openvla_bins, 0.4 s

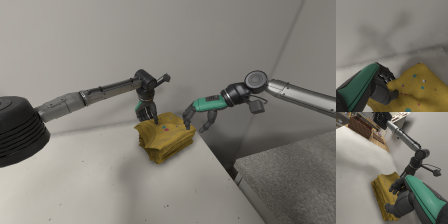R 96 55 450, -21 80 56, -96 -29 6, 32, tips 15 23 124, 21 70 126, 4 71 126, -13 71 122, -28 73 109. L -67 41 598, 31 87 37, 59 13 -79, 25, tips 15 -27 124, 21 -66 125, 4 -66 125, -13 -67 122, -27 -69 110. Base. Head -2 22. Camera 1271, 1 -85 -53

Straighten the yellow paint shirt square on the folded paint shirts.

128 128 128 128 128 128 85 128 128 128 128 128 128 128 128 128 128 128 128 128 128 128 126 127 130 147 119 145 88 129 132 128 128 126 128 128 126 128 128 126 128 128 125 128 128 128 128 128 128
